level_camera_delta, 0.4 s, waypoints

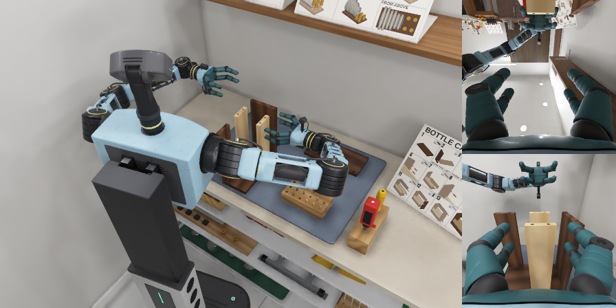R 89 1002 1139, -81 0 59, 59 0 81, 86, tips 18 -51 131, 19 51 131, -19 51 131, -19 -51 131. L -83 882 1265, 81 0 -59, 59 0 81, 87, tips 19 51 131, 19 -52 131, -19 -51 131, -19 51 131. Base. Camera 1291, -6 71 71, 100 8 0

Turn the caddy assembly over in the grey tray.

R500601499t500500500i500500501m500500500r500500500 L500601499500500500499t500501500i500500500m500500500r500500500 B500500500
